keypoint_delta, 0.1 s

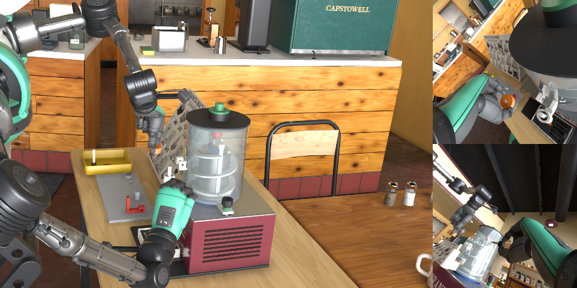R -37 516 1050, 26 14 96, 4 -99 13, 2, tips 15 36 124, 16 60 125, 7 45 62, -10 43 56, -22 42 51. L -117 514 1301, 1 100 1, -13 1 -99, 17, tips 15 -25 124, 15 -69 125, 7 -45 63, -10 -43 56, -22 -42 51. Base. Camera 790, 3 36 93, 100 -8 0

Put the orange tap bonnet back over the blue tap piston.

R500500500499496501499505499t501512496i502487496m500500500r500500500l500500500 L527501461506500512500501483t501486497i502514497m500500500r500500500l501500500 B500500500
